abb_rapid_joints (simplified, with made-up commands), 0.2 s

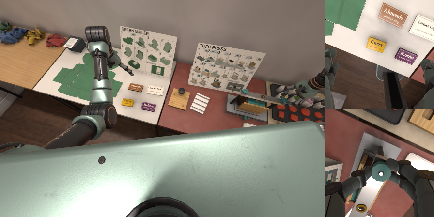R joints 11 63 47 63 -80 138, 357 -741 207, 0 0 -100, -100 -7 0, 20, tips 0 -19 145, 12 17 146, -12 20 147. L joints 37 -6 76 -5 -113 92, 590 191 266, 0 0 -100, 0 -100 0, 126, tips 0 75 145, 12 -74 147, -12 -74 147. Torso joints 945. Base. Camera 114 -11 832, 39 -4 -92, -11 -99 0
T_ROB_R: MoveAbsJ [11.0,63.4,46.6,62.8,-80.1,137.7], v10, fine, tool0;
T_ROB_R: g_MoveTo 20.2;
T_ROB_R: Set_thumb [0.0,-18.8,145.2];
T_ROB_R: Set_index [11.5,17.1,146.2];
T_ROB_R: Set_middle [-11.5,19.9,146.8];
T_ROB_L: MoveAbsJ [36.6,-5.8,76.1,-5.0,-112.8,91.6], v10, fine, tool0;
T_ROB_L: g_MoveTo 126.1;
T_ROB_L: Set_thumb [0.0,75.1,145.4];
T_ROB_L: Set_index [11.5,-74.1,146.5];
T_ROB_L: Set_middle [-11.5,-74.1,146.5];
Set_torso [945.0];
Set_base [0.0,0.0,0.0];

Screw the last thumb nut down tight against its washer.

T_ROB_R: MoveAbsJ [10.5,63.6,47.1,63.4,-80.2,138.2], v20, fine, tool0;
T_ROB_R: g_MoveTo 22.4;
T_ROB_R: Set_thumb [0.0,-20.8,145.2];
T_ROB_R: Set_index [11.5,19.1,146.2];
T_ROB_R: Set_middle [-11.5,21.9,146.8];
T_ROB_L: MoveAbsJ [36.6,-5.8,76.2,-4.9,-112.8,91.6], v10, fine, tool0;
Set_base [-0.1,0.1,0.0];
